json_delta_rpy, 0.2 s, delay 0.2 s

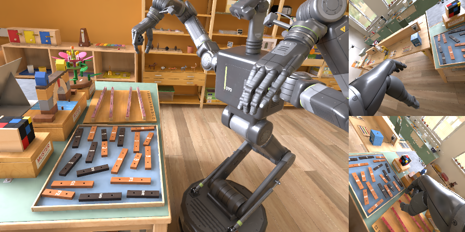R 407 -296 399, 0 0 -100, 100 0 0, 16, tips 15 25 124, 15 68 125, 6 43 74, -10 40 66, -22 39 59. L 416 342 402, 0 0 -100, -100 0 0, 96, tips 15 12 123, 21 -106 124, 4 -106 125, -13 -107 122, -28 -104 102. Base. Camera 857 628 586, -52 -74 -44, -84 55 7

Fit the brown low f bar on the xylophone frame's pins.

{"right": {"position": {"x": 0.0, "y": 1.2, "z": 0.3}, "grip": 0.17}, "left": {"position": {"x": 0.0, "y": 1.2, "z": -0.4}}, "base": {"forward": 40.8, "left": 26.0, "turn_left": 2.4}}
